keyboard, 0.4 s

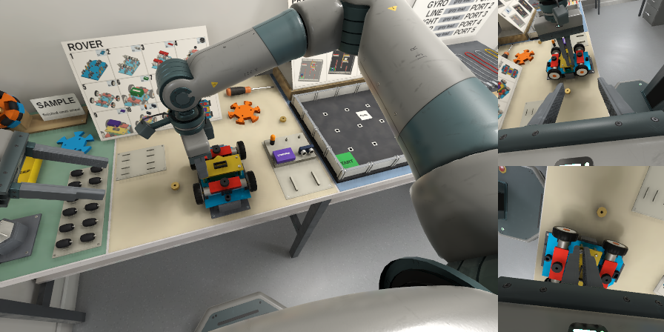R -122 501 356, 0 100 0, -38 0 92, 7. L -302 393 263, 79 57 22, 27 0 -96, 70. Base. Camera 588, 0 80 60, 100 0 0

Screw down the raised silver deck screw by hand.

R> e48 x3
